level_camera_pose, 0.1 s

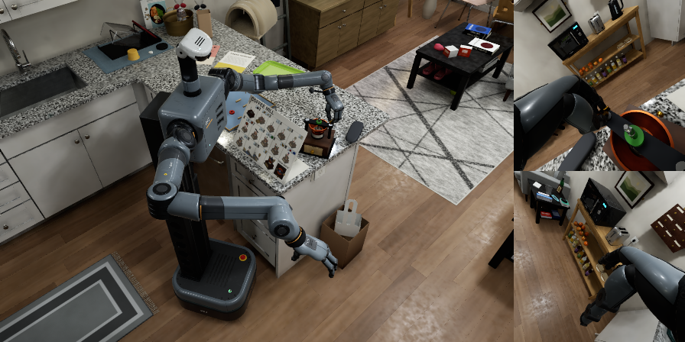R 151 1096 672, 0 100 0, 97 0 -24, 96, tips 16 -13 122, 29 106 123, 6 107 124, -18 107 121. L 358 1301 1634, -4 99 -11, -63 6 78, 8, tips 16 -33 123, 25 -60 125, 6 -54 124, -14 -43 56. Base. Camera 1494, -2 71 70, 100 2 0
R538774418500600500597500476096t500500500i500500500m500500500r500500500 L589825658496599489437506578008t500500500i500500500m500500500r500500500 B500500500

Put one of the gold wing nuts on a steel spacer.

Rt500501500i500501500 L589825659496599489437506578000t502493499i500506498m500501500
